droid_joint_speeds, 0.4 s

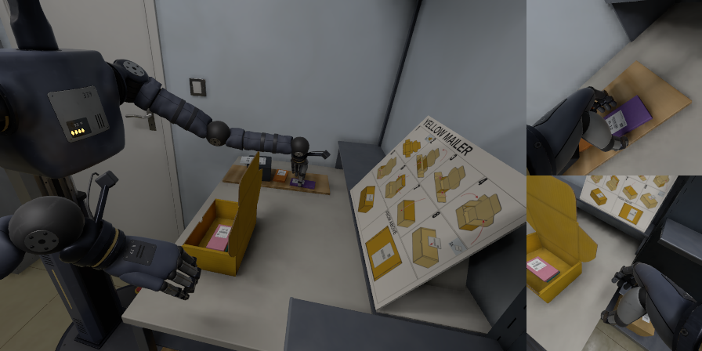R joints 17 53 -20 124 59 -69 33, 462 -201 170, -9 33 -94, 97 26 0, 59, tips 15 10 124, 21 84 125, 4 84 125, -13 85 121, -28 87 109. L joints 50 23 -16 39 -10 -83 84, 637 510 35, 0 0 -100, 0 -100 0, 65, tips 15 -7 125, 21 -87 126, 4 -87 125, -12 -89 121, -27 -89 109. Torso joints 779. Base. Camera 702 -480 564, -21 86 -47, 97 26 4

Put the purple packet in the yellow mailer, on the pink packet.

[0.00, 0.00, 0.00, 0.00, 0.00, 0.00, 0.00, 0.39, 0.000, 0.000, 0.000, 0.000, 0.000, 0.000, 0.000, 0.000, 0.000, 0.000, 0.000, 0.000, 0.000, 0.000, 0.000, 0.01, -0.02, -0.01, -0.08, -0.01, 0.06, 0.02, 0.31, 0.000, 0.000, 0.000, 0.000, 0.000, 0.000, 0.000, 0.000, 0.000, 0.000, 0.000, 0.000, 0.000, -0.004, -0.002, 0.000, 0.000, 0.000, 0.000]
